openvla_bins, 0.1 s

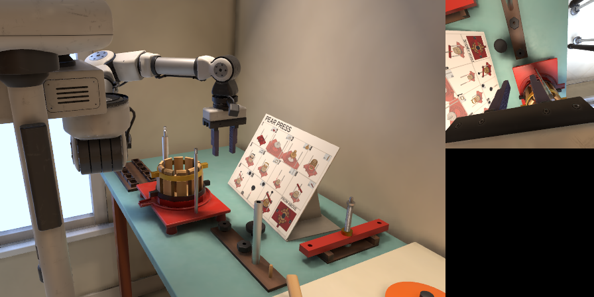R 4 4 1044, -2 94 33, -88 14 -45, 42. Base. Camera 1349, 2 -95 -32

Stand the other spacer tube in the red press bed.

128 128 128 128 128 128 98 126 113 128
